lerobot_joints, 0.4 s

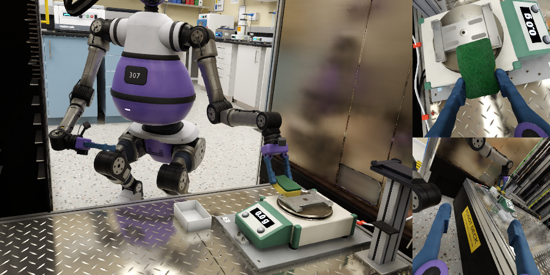R joints 19 6 -31 54 -76 84 -131, 385 17 126, -30 95 -7, 89 30 35, 100. L joints 6 20 51 82 12 -69 -6, 366 716 140, 37 38 -85, 71 -70 0, 49. Torso joints 21. Camera 1473 845 598, -90 -33 -29, -37 93 7
{"right_j1.pos": 19.4, "right_j2.pos": 6.5, "right_j3.pos": -31.2, "right_j4.pos": 54.3, "right_j5.pos": -75.6, "right_j6.pos": 84.1, "right_j7.pos": -131.4, "right_grip.pos": 100, "left_j1.pos": 5.6, "left_j2.pos": 19.7, "left_j3.pos": 50.8, "left_j4.pos": 82.1, "left_j5.pos": 11.6, "left_j6.pos": -69.0, "left_j7.pos": -6.4, "left_grip.pos": 49, "t1.pos": 21.4}

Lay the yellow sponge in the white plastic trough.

{"right_j1.pos": 19.4, "right_j2.pos": 6.5, "right_j3.pos": -31.2, "right_j4.pos": 54.3, "right_j5.pos": -75.6, "right_j6.pos": 84.1, "right_j7.pos": -131.4, "right_grip.pos": 100, "left_j1.pos": 7.9, "left_j2.pos": 21.3, "left_j3.pos": 49.7, "left_j4.pos": 78.2, "left_j5.pos": 10.9, "left_j6.pos": -67.8, "left_j7.pos": -6.2, "left_grip.pos": 47, "t1.pos": 21.4}
